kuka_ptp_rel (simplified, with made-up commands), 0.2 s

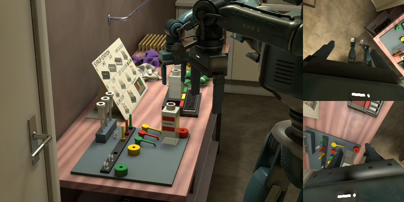R joints 50 117 -72 119 -83 66 92, 232 -516 208, -1 1 -100, -100 -3 1, 68. L joints 126 43 -104 98 117 -98 53, 436 202 438, 0 0 -100, 0 -100 0, 110. Torso joints 462. Base. Camera 909 1178 884, -30 -87 -39, -95 33 0

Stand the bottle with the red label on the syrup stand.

R: PTP_REL {A1 -0.53, A2 -1.90, A3 2.08, A4 2.79, A5 -1.92, A6 1.26, A7 -2.50}
